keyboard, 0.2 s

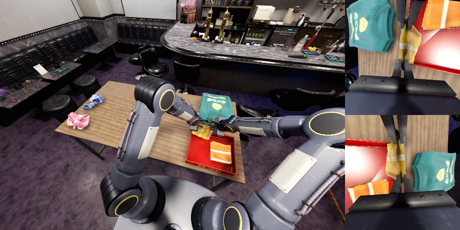R 270 657 438, -13 87 48, 22 -44 87, 8. L 170 656 462, 34 87 36, -22 44 -87, 7. Base. Camera 823, 0 76 65, 100 0 0

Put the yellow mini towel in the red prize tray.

R> a2 f13 i2 x2 L> a1 f11 w1 i2 l1 x2
